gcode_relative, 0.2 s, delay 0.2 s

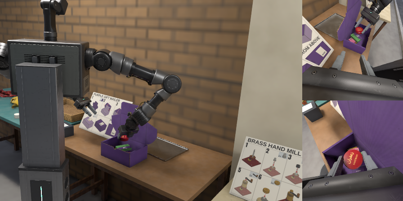R 208 -368 131, 61 32 -72, 46 -89 1, 57. L 343 -148 226, -33 -72 -62, -91 41 0, 45. Base. Camera -1390 -499 787, 97 -1 -25, 0 -100 5

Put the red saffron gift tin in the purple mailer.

T1 G91 G1 X0.0 Y0.0 Z0.0 A0.0 B0.0 C0.0 S48.8
